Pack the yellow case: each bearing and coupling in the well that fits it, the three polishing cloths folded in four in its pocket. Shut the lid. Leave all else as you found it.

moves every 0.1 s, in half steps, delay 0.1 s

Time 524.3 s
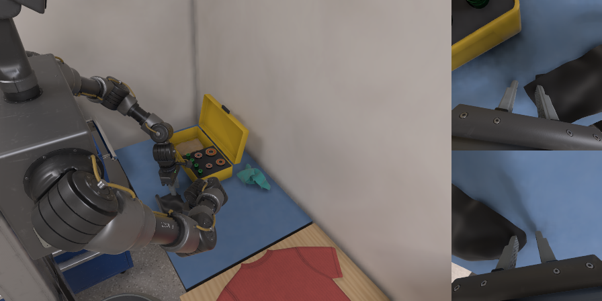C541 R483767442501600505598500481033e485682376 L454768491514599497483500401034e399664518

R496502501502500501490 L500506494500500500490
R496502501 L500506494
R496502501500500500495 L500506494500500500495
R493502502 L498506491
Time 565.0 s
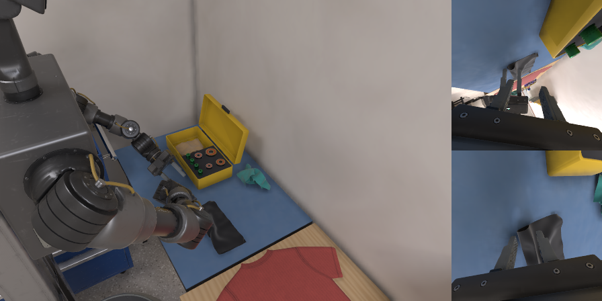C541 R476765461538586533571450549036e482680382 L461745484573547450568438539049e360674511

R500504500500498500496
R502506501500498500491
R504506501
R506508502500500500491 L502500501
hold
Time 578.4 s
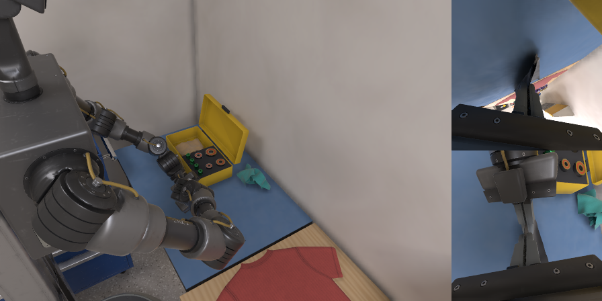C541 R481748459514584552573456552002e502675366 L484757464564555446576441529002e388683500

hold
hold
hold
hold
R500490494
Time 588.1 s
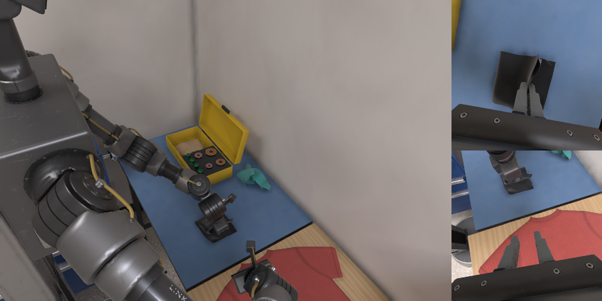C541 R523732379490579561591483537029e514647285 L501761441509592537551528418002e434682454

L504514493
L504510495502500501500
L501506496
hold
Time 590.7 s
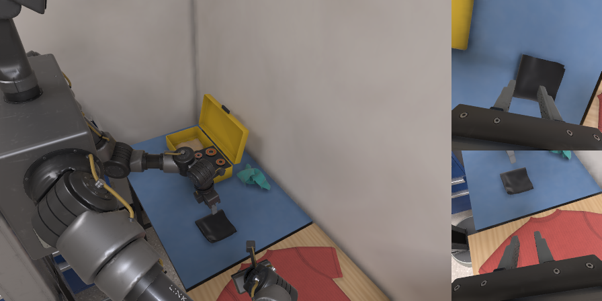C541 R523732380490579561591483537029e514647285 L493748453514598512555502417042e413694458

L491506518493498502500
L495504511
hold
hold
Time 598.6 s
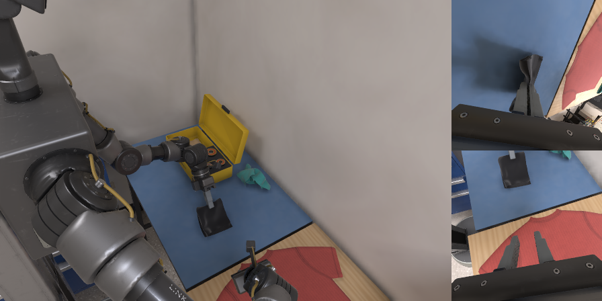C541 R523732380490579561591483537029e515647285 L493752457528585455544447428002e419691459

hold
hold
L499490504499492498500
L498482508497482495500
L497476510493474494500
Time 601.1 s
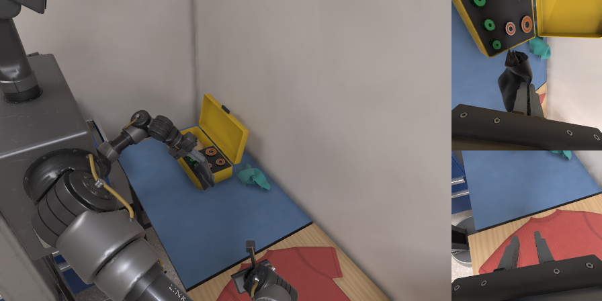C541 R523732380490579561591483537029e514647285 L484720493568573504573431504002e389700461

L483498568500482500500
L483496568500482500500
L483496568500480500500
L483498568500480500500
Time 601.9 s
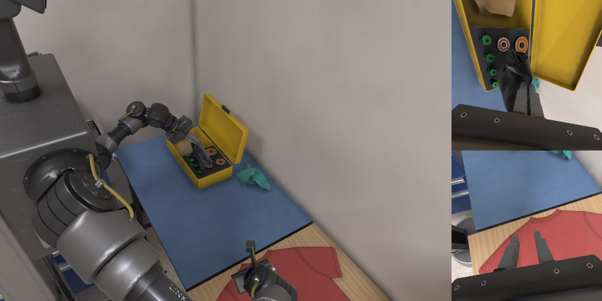C541 R523732380490579561591483537029e514647285 L477719520565573522569432523002e387698469

L481504567499488502500
L482506566499488502500
L482506566499490502500
L482506566499490502500
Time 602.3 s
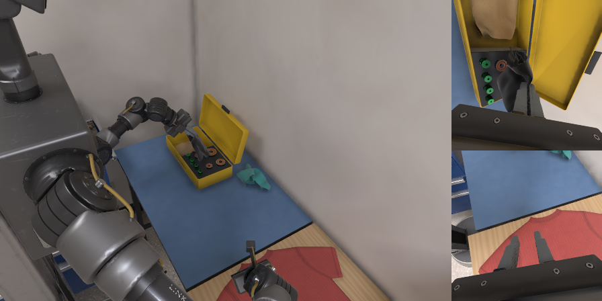C541 R523732380490579561591483537029e514647285 L474720532562574526568432528002e387697474

L482506566499488502500
L482506566500488500500
L482506566499490502500
L482510564499490502500
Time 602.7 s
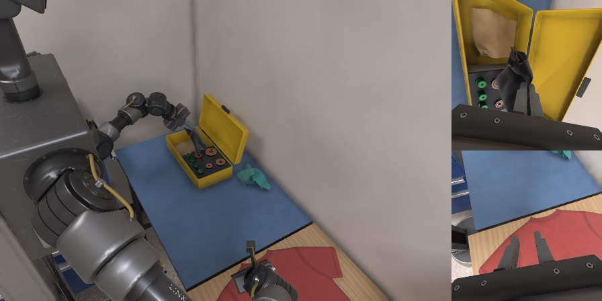C541 R523732380490579561591483537029e514647285 L469721547559575531566433534002e386693483

L484514564499490502500
L486524556499492502500
L488528551
L493528540499498502500
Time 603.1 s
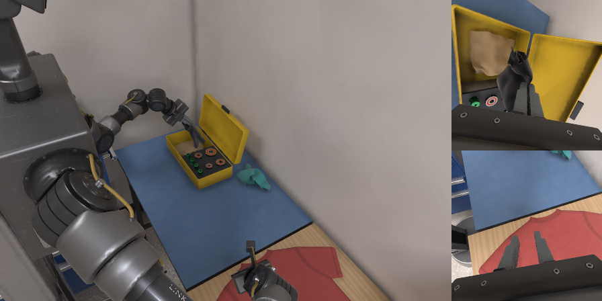C541 R523732380490579561591483537029e514647285 L466725560556576533565435538002e386690489

L495524534
L496520524499498502500
L495514517
L498506508
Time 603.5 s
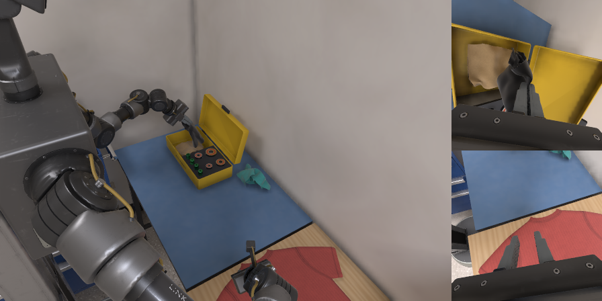C541 R523732380490579561591483537029e514647285 L465730566555576534566436539002e386688492

hold
hold
hold
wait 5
L507492504
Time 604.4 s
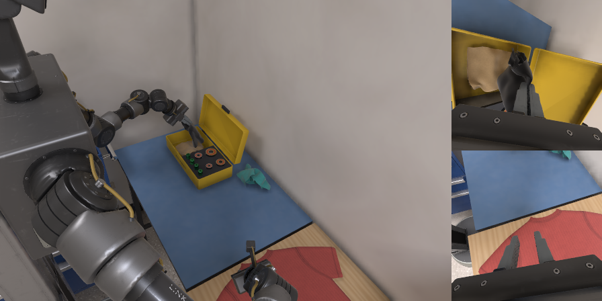C541 R523732380490579561591483537029e514647285 L465730567555576534566436539002e386688493

L516484509501500498500
L525480515
L530482519501500496500
L532486519
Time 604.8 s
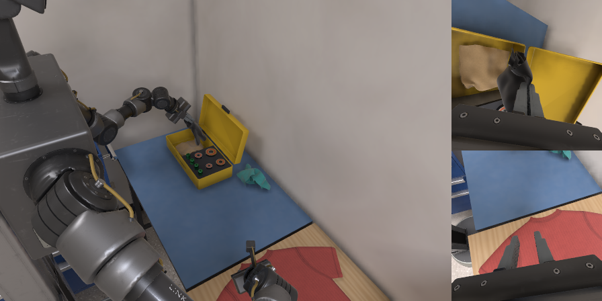C541 R523732380490579561591483537029e515647285 L469727569556576534565435539002e389687494

L533494517
L529498516
L522500517501498498500
L518500511
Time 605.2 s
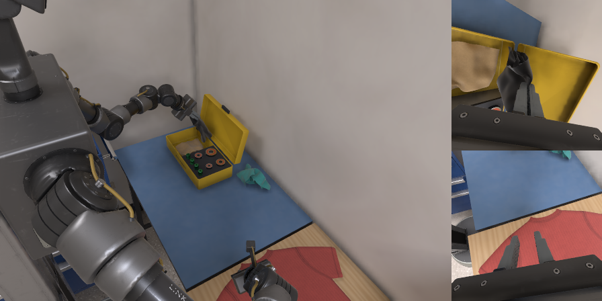C541 R523732380490579561591483537029e514647285 L475726573557575534564434539002e394684498

L512500508502500499500
L502510501
L493518496
L484524491
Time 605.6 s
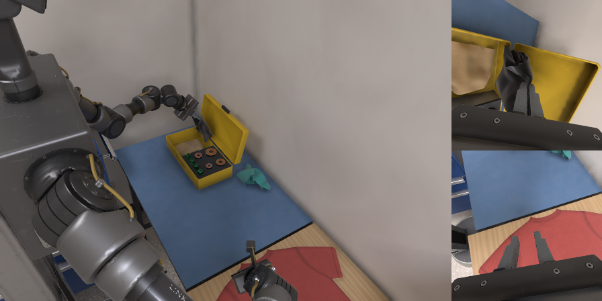C541 R523732380490579561591483537029e514647285 L477728574557574535564433538002e395683498

L478526488e477512494
L475524485
L473520484
L471518484
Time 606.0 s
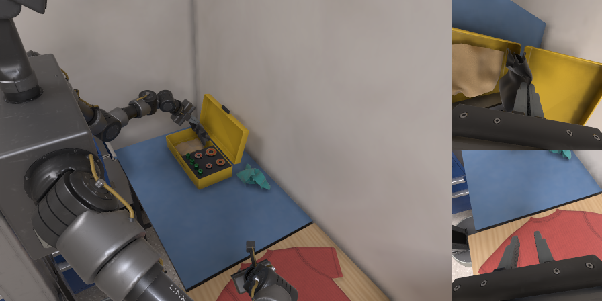C541 R523732380490579561591483537029e514647285 L473733571557574535564433538002e392685497

L469520483
L472522482498500499500
L473522484498500501500
L473524484497500503500
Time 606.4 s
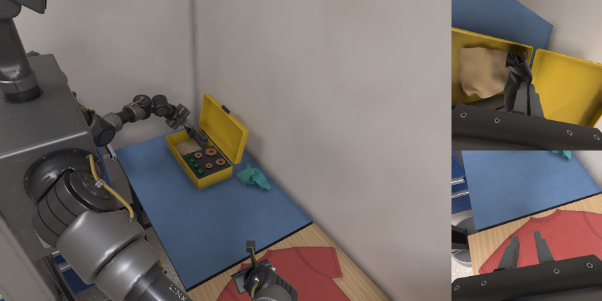C541 R523732380490579561591483537029e514647285 L466737567557575535564433539002e386689493

L475526485496500505500
L475528485
L477528485496500505500
L477528485496500507500
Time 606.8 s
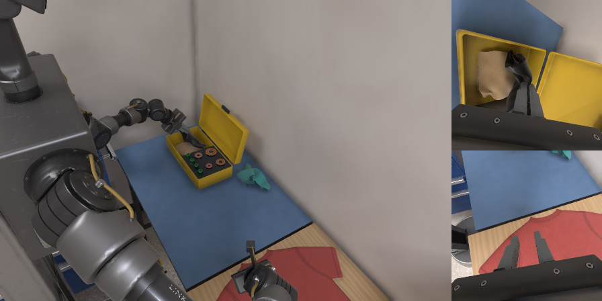C541 R523732380490579561591483537029e514647285 L462742565555577533566436540002e383690491

L478530488495500509500
L480528488495500509500
L484524491495500509500
L488520492496500507500
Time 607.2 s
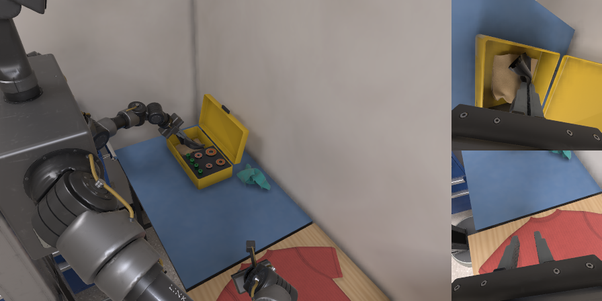C541 R523732380490579561591483537029e514647285 L458748562551581531569441541002e381691490

L491514495496498505500
hold
L498504499
hold
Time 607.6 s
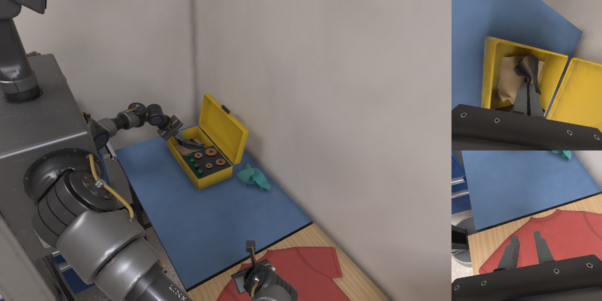C541 R523732380490579561591483537029e514647285 L456750561548583530571444543002e381691490

L500500500
hold
L499504498498500501500
L495514496496500505500
L493522496495500509500
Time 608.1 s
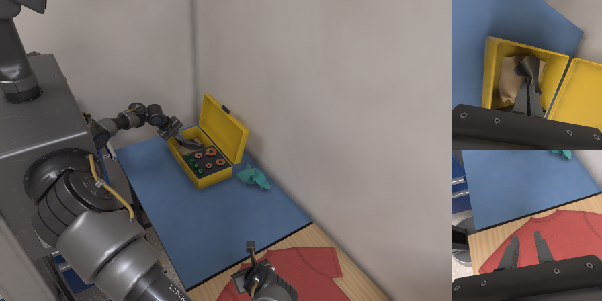C541 R523732380490579561591483537029e514647285 L456751561547583529571445543002e381691490

L491528495492500512500
L491530495492500512500
L493528496493500511500
L495522496495500509500
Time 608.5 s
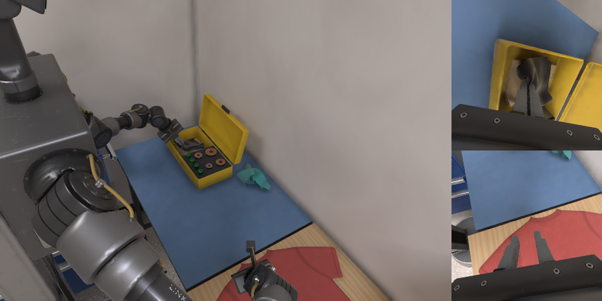C541 R523732380490579561591483537029e514647285 L454758560540588524576453546002e384689492

L496516499495500509500
L498510499
hold
hold
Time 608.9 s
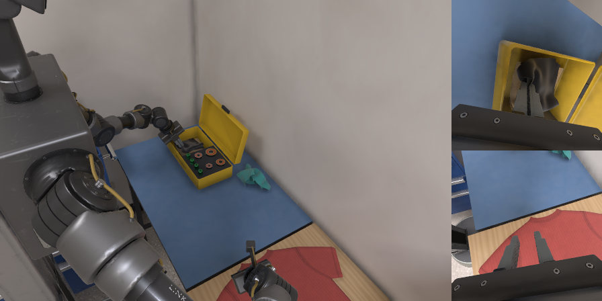C541 R523732380490579561591483537029e514647285 L454760560536590522577457547002e386688494

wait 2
L504498501500500500510
L507498504500500500519
L511496507
L509492507
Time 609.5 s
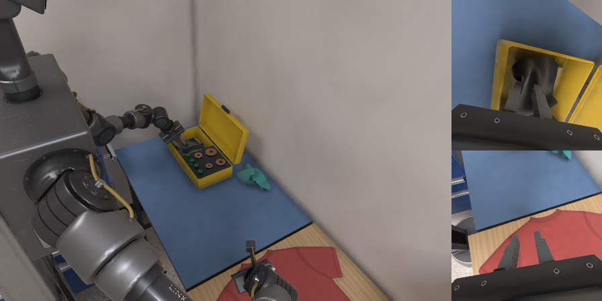C541 R523732380490579561591483537029e514647285 L455760560537590522577457547021e387688494

L500482500
L491472495
L486464490
L484458489500500500503
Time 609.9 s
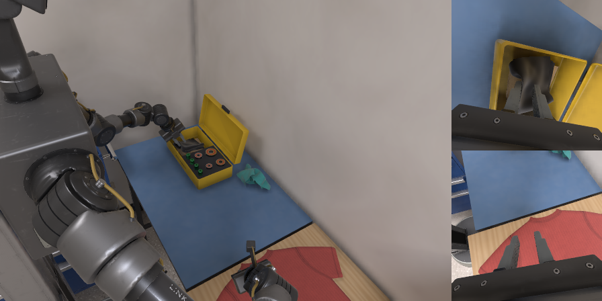C541 R523732380490579561591483537029e514647285 L454755560536590523577457547021e387688494

L485458487501502498500e478508488
L485456486502502494505e475510485
L486458484505502491500
L488458482508504488500
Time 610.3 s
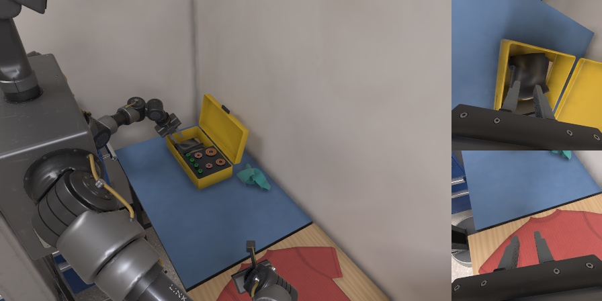C541 R523732380490579561591483537029e514647285 L451746558539589524577454546026e382690491

L492462483508504488500
L494468484505504489504
L497476489505502491500
L496484493504502493500
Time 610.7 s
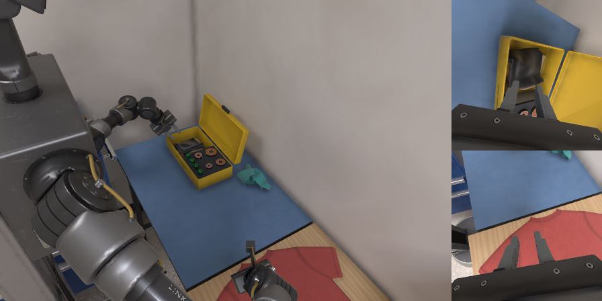C541 R523732379490579561591483537029e514647285 L449739554547584527574446541030e378693485

L497490495
hold
hold
hold
L517492478501502496500
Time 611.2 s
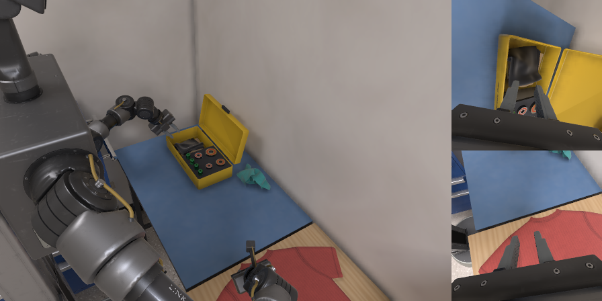C541 R523732380490579561591483537029e514647285 L449737553549583528573444540030e376694484

L531484455504504493503
L541478433507504489500
L548476424510506488504
L553476419510506488500
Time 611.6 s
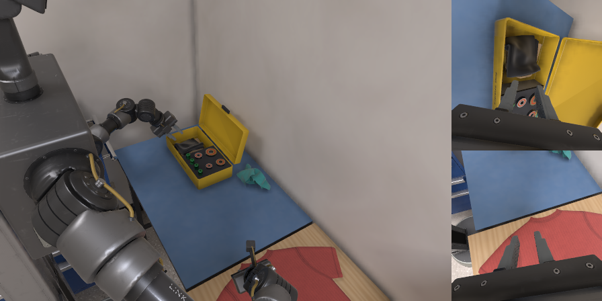C541 R523732380490579561591483537029e515647285 L455734544554579529570439536035e377698474

L556480424510506488500
L560486425507508491500
L562492426506508493500e507508460
L567494429505508495500
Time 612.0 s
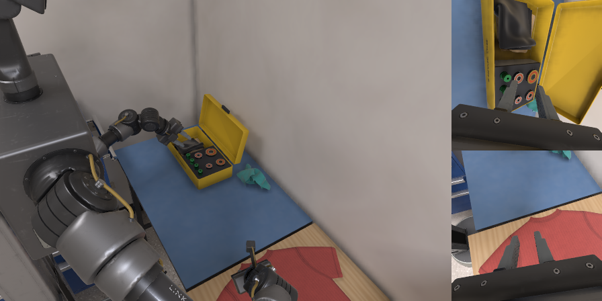C541 R523732380490579561591483537029e514647285 L467730528560574530568432529035e378700463

L567498431505508495503
L569498432505508495500
L569500430505508495504
L572502435505508495500
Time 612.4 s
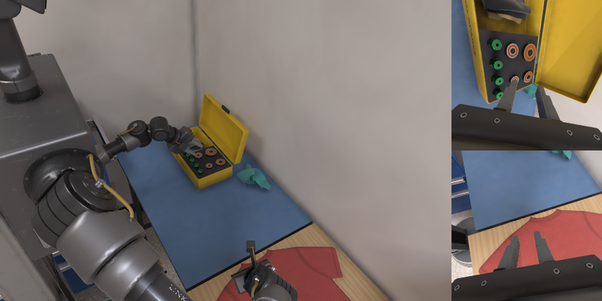C541 R523732380490579561591483537029e515647285 L480730516564571530567430524038e381701458

L573504437505508497500e529498493
L577512447507508498500
L581518456509508498504
L584524467508506500500
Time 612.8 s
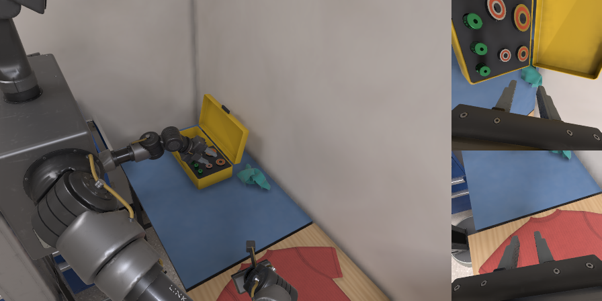C541 R523732379490579561591483537029e514647285 L495731503567568529567428517039e387701456

L582528475506506500500
L574528481506506502500
L562526486506506502500
L551518489
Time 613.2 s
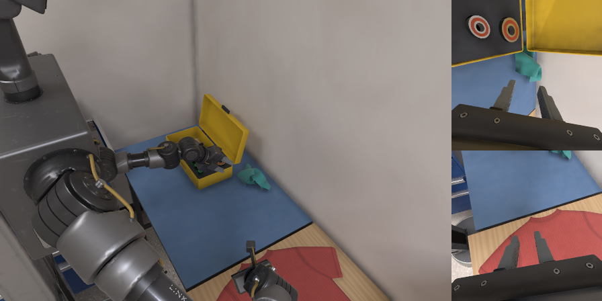C541 R523732379490579561591483537029e514647285 L511737497568567529568427510043e400698457

L535514493502504501503
L520508495502502501500
hold
hold
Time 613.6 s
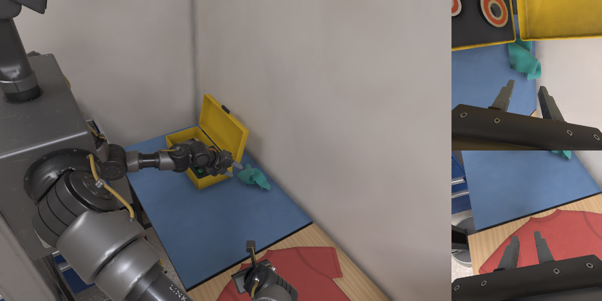C541 R523732380490579561591483537029e514647285 L520740496568567529568427506046e408695458

hold
hold
hold
R504502516504506501500 L506500500506506502497
R509504534508510502503 L515500498513510506500
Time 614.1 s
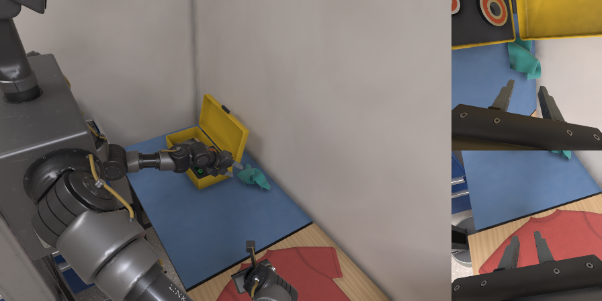C541 R523732380490579561591483537029e514647285 L520740496568567529568427506046e408695458

R511506549510514503500 L521500500518514509500
R516506556510516503500 L525500499522516510500
R515506558511518505500 L525500499522518510500
R515506558513518506500 L526498497522520510500
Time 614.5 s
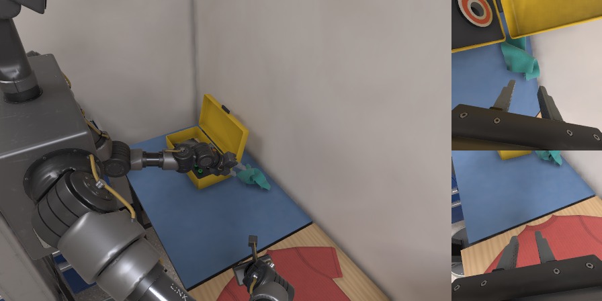C541 R526733390495574567595483526032e514653291 L524740495567567531573432489043e413693462

R516506556512518503500 L523500498522518510500e524484525
R515506558512518503500 L525500499524518511497
R517506559512518503500 L525500499524518511500
R517506559512518503500 L526500497522518510500
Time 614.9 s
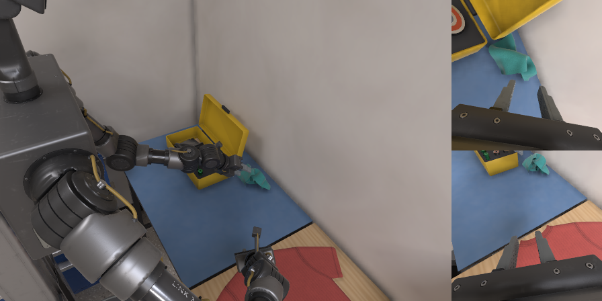C541 R529735402501568573598485513032e513660297 L529740495567567534575441469040e418689466

R518506557512518503500 L524500496522518510500
R515506558511518505500 L526498497522518510500
R515506558511518505500 L526498497522518510500
R516504556512518503503 L526498497522518510500
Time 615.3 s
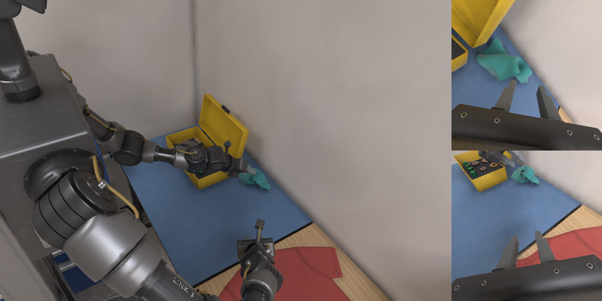C541 R532736414508562578599488499032e511667305 L535740495566566536573453451040e424685468

R516506556512518503500 L525500499522518510497
R516506556512518503500e490528545 L523500498522518510500
R516506556512516503500 L525498499522518510500
R517506552512516503500 L523498498520516510500
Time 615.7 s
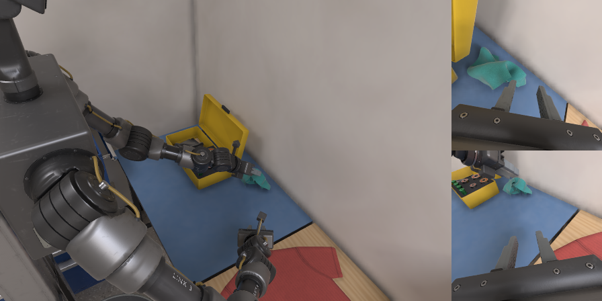C541 R536737425517556581599491486035e509673314 L540740494566565538569468435037e431681469

R512506545510514503500 L521500498518516509500
R510504538508514502500 L518500497516514509500
R510500532508510502500 L513498497513510506500
R508502525506508502500 L511498497509508505500
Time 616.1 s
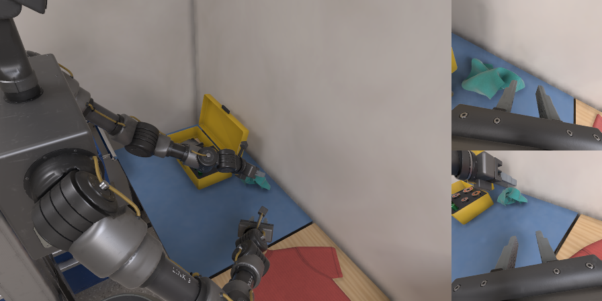C541 R539738434523551583597494476035e506678322 L544740494566564539563481425037e436677468

R505502514
hold
hold
hold
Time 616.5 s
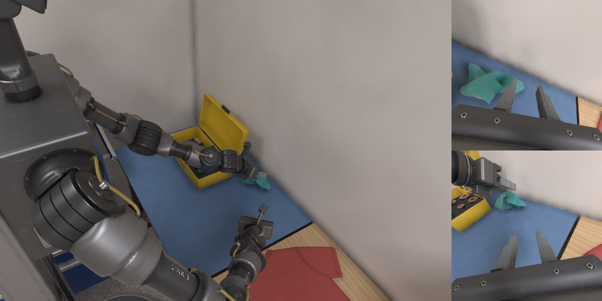C541 R539739437525550583596495474035e505679324 L545740494566564539562484423037e437676468

hold
R500498500
Le499504504
Re505506495 Le496510507
Re506508493 Le493518509
Re506510493 Le493522509
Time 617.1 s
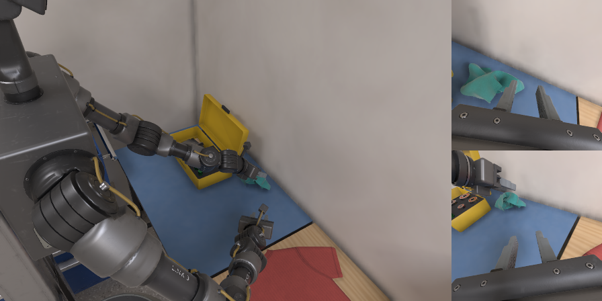C541 R539738437525550583596495474035e506679323 L545740494566564539562484423037e436678469

Re507514491 Le493524511
Re507516491 L500498500e492528512
R500498500e509518490 Le490530512
Re510520488 Le492532512
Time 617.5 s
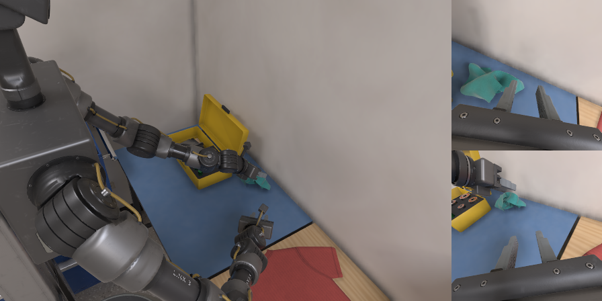C541 R539739437525550583596495474035e507682322 L545740494566564539562484423037e435682470

Re511522489 Le492536512
Re511524489 Le492538514
Re511524489 Le494540515
Re513526489 Le494540513
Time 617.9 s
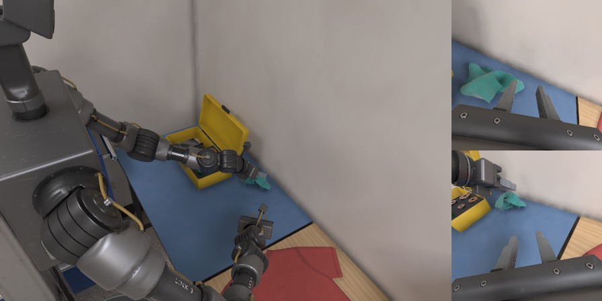C541 R539738437525550583596495473035e509687319 L545740494566564539562484423037e433691474

Re513526489 Le496542513
Re513528489 L500498500e496542513
Re513528491 Le499540512
Re515526492 Le499540510
